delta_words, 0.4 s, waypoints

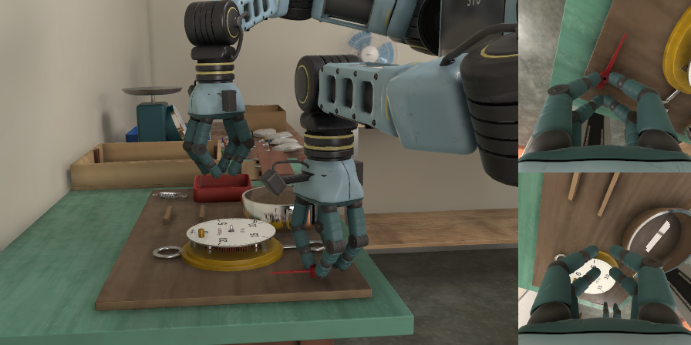R -67 171 864, 1 100 0, 86 -1 52, 13, tips 19 -15 131, 19 14 131, -19 14 130, -19 -14 130. L 81 254 657, 0 100 0, -49 0 87, 8, tips 19 12 131, 19 -12 130, -19 -7 131, -19 4 131. Base. Camera 290, 0 21 98, 100 2 0

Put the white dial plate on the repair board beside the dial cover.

R left 7 down 29 near 133 tipaway 0 open 2t500499500i500502500m500502501r500498501 L near 1 close 8t500492497i500512495m500512494r500487493 B500500500
